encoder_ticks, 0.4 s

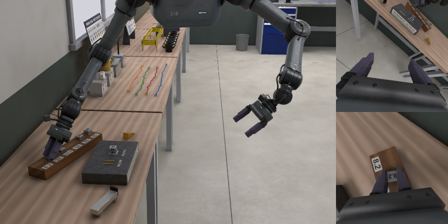R joints -14 29 14 72 -3 -34 -130, 382 -657 65, 43 -48 -76, -74 -68 0, 27. L joints 48 47 -83 77 -38 28 -137, 460 154 168, 0 -80 -59, -94 -20 27, 94. Torso joints 696. Base. Camera 1989 -425 871, -92 16 -37, 17 99 0
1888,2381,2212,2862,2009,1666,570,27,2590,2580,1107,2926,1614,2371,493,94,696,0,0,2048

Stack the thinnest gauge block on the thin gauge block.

1831,2378,2232,2983,1982,1605,582,1,2590,2581,1107,2928,1614,2371,494,94,695,0,0,2048
